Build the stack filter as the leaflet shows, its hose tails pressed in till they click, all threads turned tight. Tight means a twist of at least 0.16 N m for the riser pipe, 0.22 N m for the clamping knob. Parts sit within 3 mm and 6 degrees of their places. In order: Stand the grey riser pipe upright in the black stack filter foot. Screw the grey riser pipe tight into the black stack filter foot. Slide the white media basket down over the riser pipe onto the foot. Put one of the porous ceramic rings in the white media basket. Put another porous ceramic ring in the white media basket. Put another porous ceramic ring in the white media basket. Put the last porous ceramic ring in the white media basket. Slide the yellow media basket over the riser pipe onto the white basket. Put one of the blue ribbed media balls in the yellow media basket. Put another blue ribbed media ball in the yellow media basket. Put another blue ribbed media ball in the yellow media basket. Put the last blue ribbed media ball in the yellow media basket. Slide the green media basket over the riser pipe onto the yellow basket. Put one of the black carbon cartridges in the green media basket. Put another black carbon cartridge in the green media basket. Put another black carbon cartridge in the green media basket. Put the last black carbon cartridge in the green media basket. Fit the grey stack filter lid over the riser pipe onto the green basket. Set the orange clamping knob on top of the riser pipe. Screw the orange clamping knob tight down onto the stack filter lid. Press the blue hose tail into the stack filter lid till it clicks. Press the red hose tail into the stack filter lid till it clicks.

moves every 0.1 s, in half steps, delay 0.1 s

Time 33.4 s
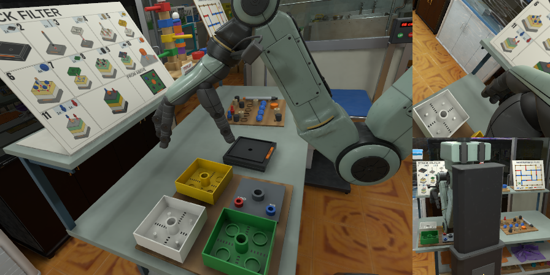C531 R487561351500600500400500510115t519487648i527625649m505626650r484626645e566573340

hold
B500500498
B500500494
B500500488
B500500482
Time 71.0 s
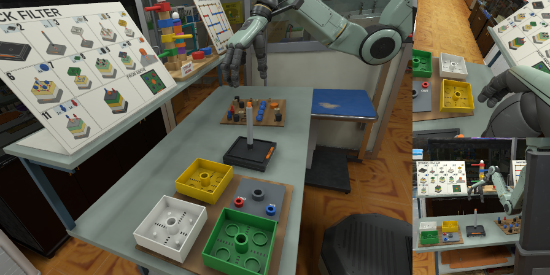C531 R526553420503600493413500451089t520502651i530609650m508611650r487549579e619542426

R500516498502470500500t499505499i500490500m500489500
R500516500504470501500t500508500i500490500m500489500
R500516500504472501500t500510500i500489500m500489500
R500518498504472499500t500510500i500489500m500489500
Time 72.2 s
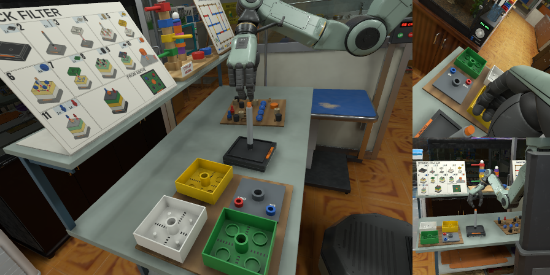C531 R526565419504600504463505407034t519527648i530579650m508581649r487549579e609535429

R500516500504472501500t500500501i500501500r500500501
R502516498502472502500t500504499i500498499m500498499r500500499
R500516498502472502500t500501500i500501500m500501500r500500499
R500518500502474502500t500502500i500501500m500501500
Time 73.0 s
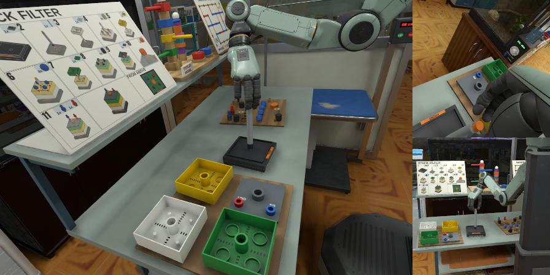C531 R526572419500600509500509400029t520532649i531580650m508581650r487549579e603531428

R500514500500492500500
R500512500500492500500
R500512500500492500500
R500512500500492500500
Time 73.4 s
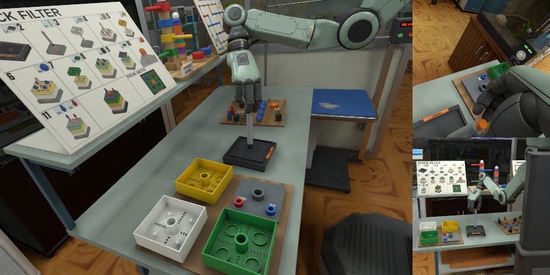C531 R526575419499600509507509401029t520532649i531580650m508580650r487549579e602530428

R500512502500492500500
R500512502500492500500
R500512500500492500500
R500508500500492500500
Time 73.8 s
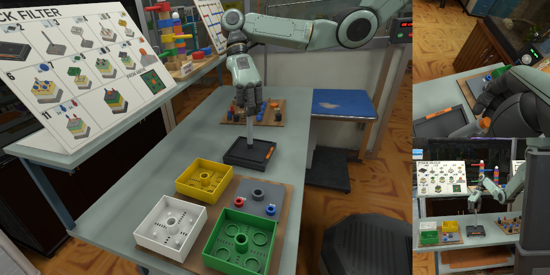C531 R526578419499600509513509401029t520532649i531580650m508580650r487549579e601529428

R500504500
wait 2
Rt500502500m500498500
hold
Rt500506499i500498500m500497499r500500499
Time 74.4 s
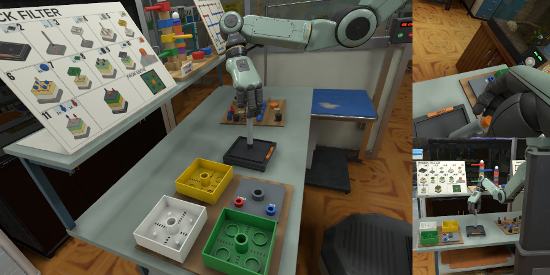C531 R526579419499600509517509402027t520533649i531580650m508579650r487549579e600528428

Rt500503500m500497500r500500501
Rt500504500i500496500m500495500r500500501
Rt500503500i500496500m500495500
Rt500504500i500496500m500494500
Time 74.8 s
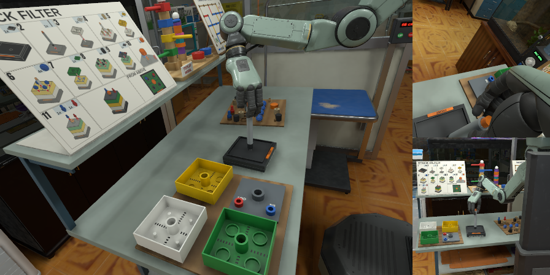C531 R526579419499600509517509402018t520538649i531577650m508574650r487549580e600528428

Rt499504500i500496500m500495500
Rt499499500i500496500m500499500
Ri500496500m500500499
Ri500496500
